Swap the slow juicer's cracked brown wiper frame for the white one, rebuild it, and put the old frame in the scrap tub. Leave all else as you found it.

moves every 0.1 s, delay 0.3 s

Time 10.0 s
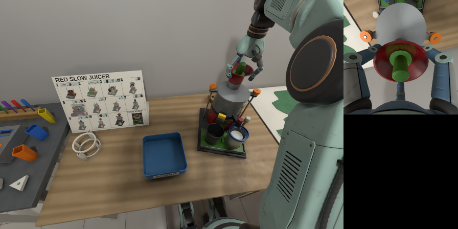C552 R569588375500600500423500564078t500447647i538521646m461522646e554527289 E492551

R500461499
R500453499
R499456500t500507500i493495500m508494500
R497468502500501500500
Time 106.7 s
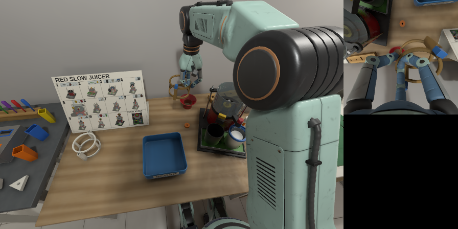C552 R516605374505600497411506545002t500486646i505503646m494504646e535531292 E492551

R482546503501502501500
R484544502500502500500
R488535502
R492524502
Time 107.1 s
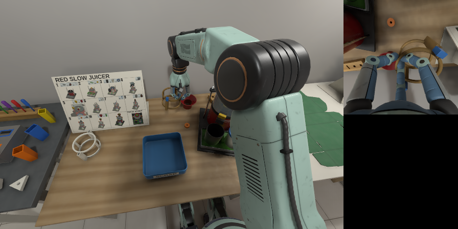C552 R506626376505600497413505549002t500486646i505503646m495504646e530538298 E492551

R497512500
hold
hold
R500499500
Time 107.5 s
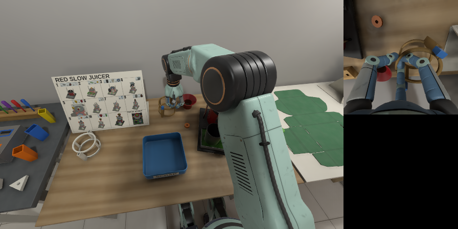C552 R501642376505600497414506551002t500486646i505503646m495504646e526545304 E492551

hold
hold
R500504500500503498500
R500509500500505496500
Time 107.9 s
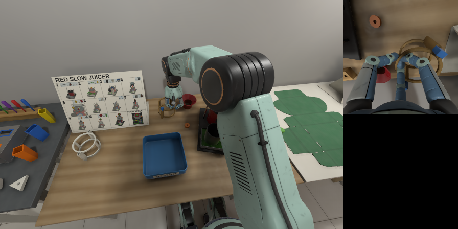C552 R501642376505600497414506551002t500486646i505503646m495504646e526545304 E492551

R499513500500505496500
R500514500500505496500
R500513500
R500511500
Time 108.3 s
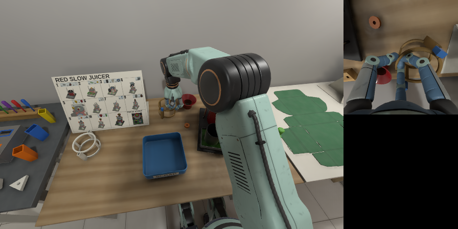C552 R501644376508600497416508554002t500486646i505503646m495504646e525546305 E492551

hold
R500501500
hold
hold
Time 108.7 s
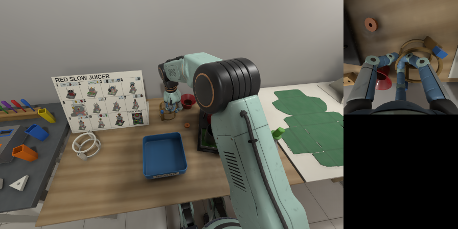C552 R501650376511599496419511557002t500486645i505503646m495504646e524549306 E492551

Rt500506497i492496495m508495495
R500502500t500501500i499500500m501500500
Rt500498500i502501500m498501500
Rt500496500i503502500m496502500
Rt500492500i509505500m490505500
Rt500492500i509505500
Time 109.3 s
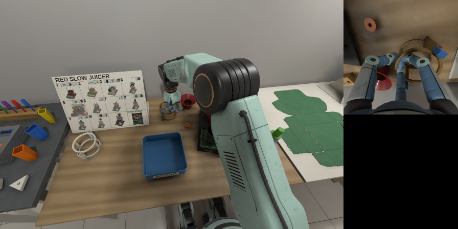C552 R501650376511599496419511557004t500485646i506504646m494505647e524549307 E492551

Rt500497500m492504500
Rt500502501
hold
Ri502501501
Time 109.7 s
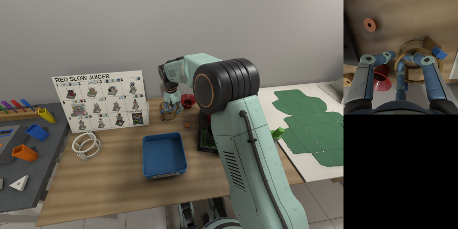C552 R501651376511599496419511557021t500477646i514508646m486509647e524549307 E492551

Rm498500501
hold
hold
Rm499500500
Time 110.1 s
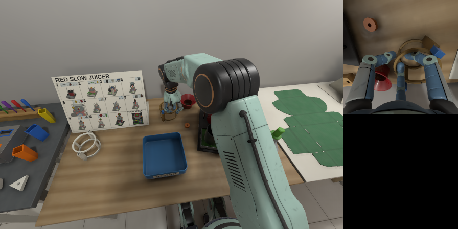C552 R501650376511599496419511557023t500480647i516510646m483510646e524549307 E492551

R500499500
R499492501
R497484502m500500499
R497475502m501500500
R498471500
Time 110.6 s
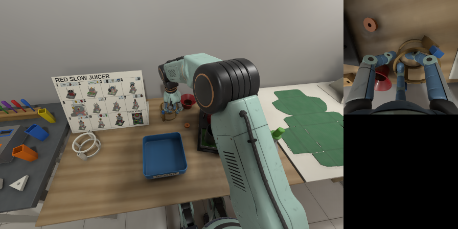C552 R501650376511599496419511557024t500480647i517510647m482510647e524549306 E492551

R496472497
R491477494t500498500i502501500m499501500
R483486489500500500500
R475491485500499501500
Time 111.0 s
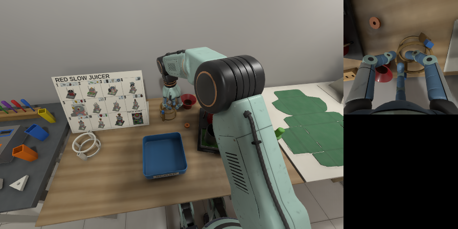C552 R500641377511599497419511558024t500480647i517510647m482510647e524546304 E492551

R466493479
R459493474500499501500
R456492473501499502500
R456492473
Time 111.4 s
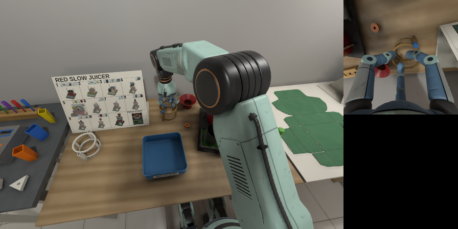C552 R493633373510599497418510557027t500478647i519511647m482511647e522543300 E492551

R457494473
R458496474499499502500
R460500475
R460504475500499502500
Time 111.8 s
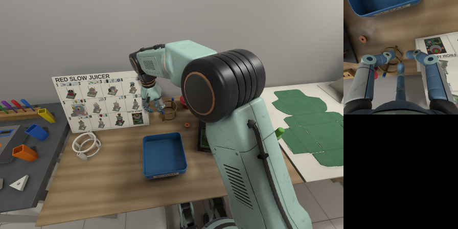C552 R474630361509600498418508556028t500478647i519511647m481511647e516540295 E492551

R458507474
R456508473500499502500
R455508473500499502500
R456507472500499502500
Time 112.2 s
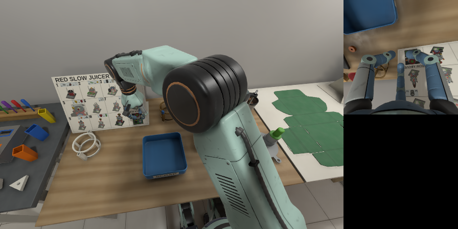C552 R456630350507600498417507555028t500478647i519511647m481511647e508541291 E492551

R456508472500499502500
R455508472501499502500
R455508472501499502500
R455508473
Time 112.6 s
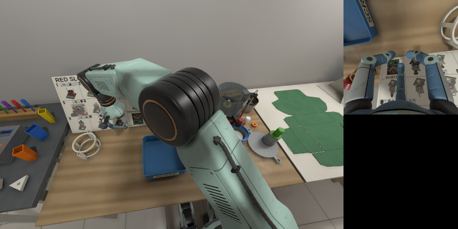C552 R437633338505600499416505554028t500478647i519511647m481511647e499545287 E492551

R455508473500499502500
R455508473
R457508473500499502500
R460508475500499502500
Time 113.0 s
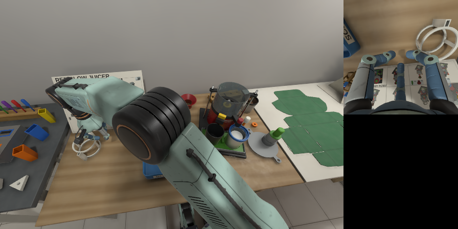C552 R417637326503600500415503553028t500478647i519511647m481511647e487553283 E492551

R468506480
R479504487500499501500
R489502493
R497500498
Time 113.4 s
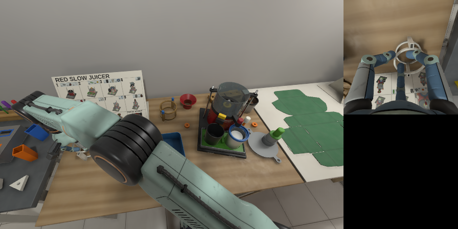C552 R398640315501600500414501552028t500478647i519511647m481511647e475566278 E492551

hold
hold
hold
hold
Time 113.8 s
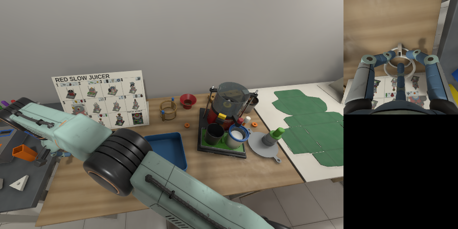C552 R392641311500600500414501551028t500478647i519511647m481511647e471572275 E492551

R501508502
R503516504
R502519503500499500500
R501517501
R500510499
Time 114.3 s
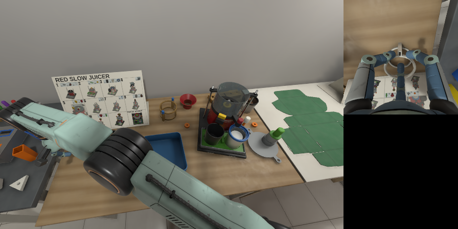C552 R392642311500600500414500551028t500478647i519511647m481511647e471572276 E492551

hold
R500500500
Rt500506500i495497500m504497500
hold
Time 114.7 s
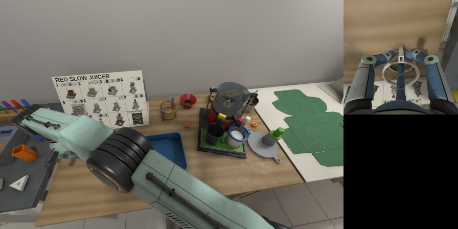C552 R393649312500600500414500550028t500478647i519511647m481511647e471573277 E492551

Rt500506500i495497500m504497500
Rt500506500i495497500m505497500
Rt500506500i495497500m505497500
Rt500506500i495497500m505497500
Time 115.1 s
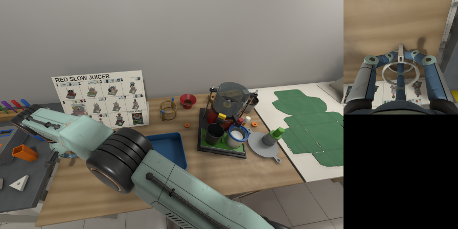C552 R393649312500600500414500550019t500483647i515509647m484509647e471573277 E492551

Rt500504498i495497497m505497497
Rt500508495i489493493m511494493
Rt500512492i483490488m517491489
Rt500513493
Rm515491491
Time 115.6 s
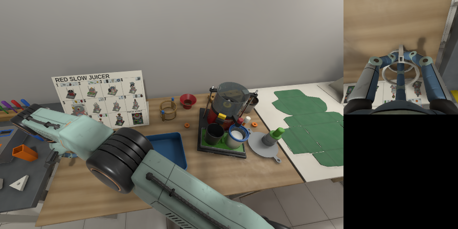C552 R393649312500600500414500550012t500487648i513508648m487507648e471573277 E492551

hold
hold
R502492500i486490491m515492491
R505484501500501500500
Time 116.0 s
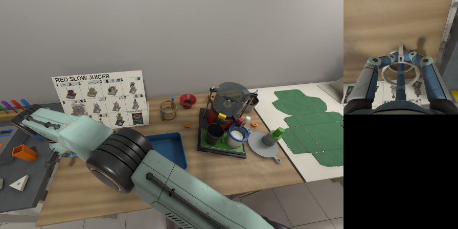C552 R393649312500600500414500550010t500488646i511507646m488507646e471573277 E492551

R513484502500505500500
R520488503500509500500
R529493504500513500500
R537497505500515500500
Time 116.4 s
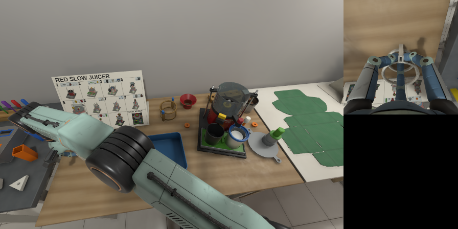C552 R394646312500600500414500551009t500488646i511507646m488506646e472570277 E492551

R543499506500517500500
R546500507500518500500i486489491
R546500507500518499500
R542500506500517499500
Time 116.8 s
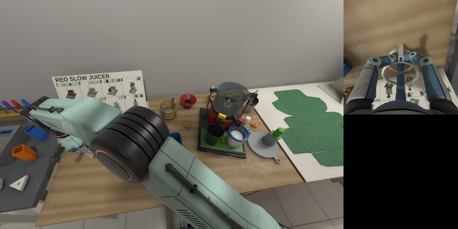C552 R406643314500600500424500565009t500488646i511507646m488507646e482555278 E492551

R532500505500513499500
R522500503500509500500
R511500501
Rt500512493i487488491
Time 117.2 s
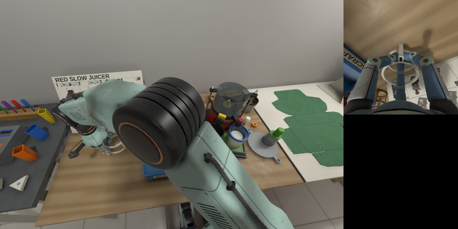C552 R425643316500600500444500583009t500488646i511507646m489507646e494542279 E492551

R500500500500500499500
hold
R500501500
R499508501501500499500
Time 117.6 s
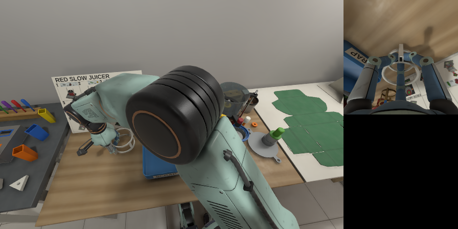C552 R431643317499600500451499587009t500488646i511507646m489506646e498539279 E492551

R499515501501500498500
R499517501501500498500
R500513501
hold
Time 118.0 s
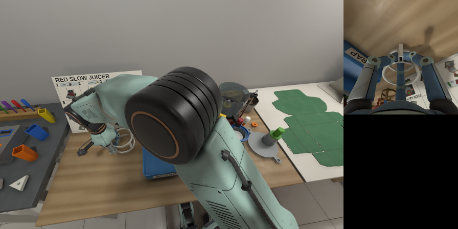C552 R431644317501600501451500587009t500487646i511506646m489506646e497540280 E492551

R500501500
hold
hold
R500501500t500507497i493494496m507496496
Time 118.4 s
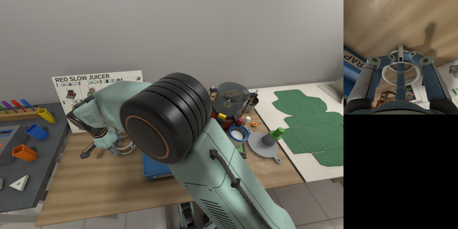C552 R431649318502600502451500587009t500487646i511506646m489506646e495542281 E492551

Rt500501500i499500500m501500500
Rt500498500i502501500m498501500
Rt500496500i503502500m497502500
Rt500492500i507503500m493504500
Rt500492500i507504500
Rt500495500i505502500
R500500500i502501500
hold
